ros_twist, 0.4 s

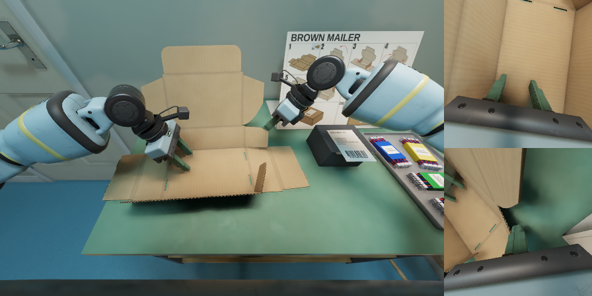R 588 -137 52, 4 48 -87, 85 -48 -23, 0. L 495 106 18, 0 -43 -90, -100 -1 0, 48. Base. Head 0 50. Camera 226 0 388, 65 0 -76, 0 -100 0

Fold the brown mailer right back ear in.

right_twist: {linear: {x: -0.104, y: 0.091, z: 0.042}, angular: {x: -0.20, y: 0.03, z: -0.55}}
right_gripper: {position: 0.000}
left_twist: {linear: {x: 0.000, y: 0.000, z: 0.000}, angular: {x: 0.00, y: 0.00, z: 0.00}}
left_gripper: {position: 0.048}
cmd_vel: {linear: {x: 0.000, y: 0.000}, angular: {z: 0.000}}
head: {pan: 0.00, tilt: 0.00}
